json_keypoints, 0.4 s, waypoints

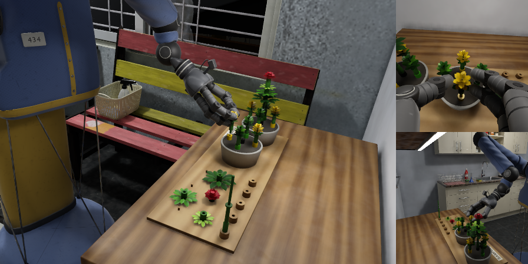R 710 257 150, 79 24 -56, 29 -96 0, 27, tips 0 -26 176, 15 23 178, -15 23 178. Base. Camera 1231 -528 571, -56 69 -46, 75 66 8
{"arm": {"points": [614.6, 227.6, 217.5, 702.8, 279.1, 150.4, 716.5, 234.6, 150.4], "thumb": [0.0, -25.9, 176.0], "index": [15.2, 23.4, 178.1], "middle": [-15.2, 22.9, 178.0]}, "base": [0.0, 0.0, 0.000]}

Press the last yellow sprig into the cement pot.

{"arm": {"points": [614.4, 227.0, 207.0, 704.8, 271.1, 139.8, 714.0, 241.2, 139.8], "thumb": [0.0, -19.7, 173.4], "index": [15.2, 18.9, 176.3], "middle": [-15.2, 18.8, 176.3]}}
